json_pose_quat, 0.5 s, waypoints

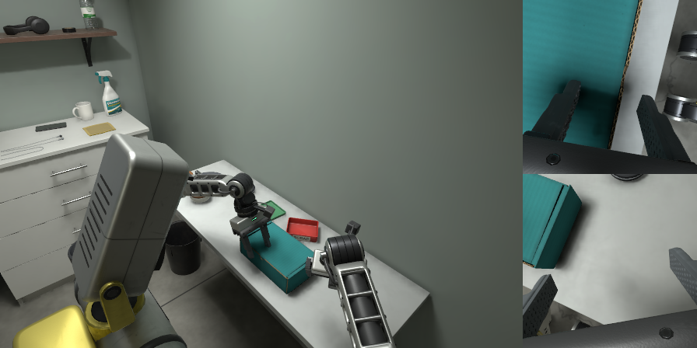R 481 -181 150, 41 28 -87, 57 -82 0, 110. L 451 70 75, 6 -35 -94, -100 1 -6, 56. Base. Camera 0 -457 749, 56 65 -51, 76 -65 1
{"right": {"position": [0.481, -0.181, 0.150], "rotation": [0.075, -0.923, -0.287, -0.247], "gripper": 0.110}, "left": {"position": [0.451, 0.070, 0.075], "rotation": [0.102, 0.689, -0.702, 0.146], "gripper": 0.056}, "base": [0.000, 0.000, 0.000]}

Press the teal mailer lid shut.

{"left": {"position": [0.450, 0.115, 0.127], "rotation": [0.103, 0.722, -0.668, 0.148], "gripper": 0.096}}
